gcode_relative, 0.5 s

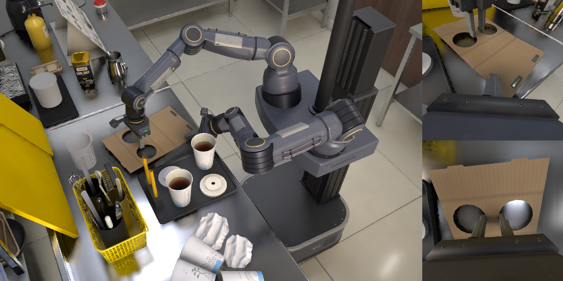R 660 -205 821, 8 2 -100, 26 -97 0, 29. L 474 -153 818, 68 -47 -57, -57 -82 -1, 0. Base. Camera 831 863 2009, -27 -60 -75, -90 43 -2

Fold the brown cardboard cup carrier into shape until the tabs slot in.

T1 G91 G1 X-12.2 Y-2.8 Z31.7 A4.4 B-16.7 C-0.6 S26.7
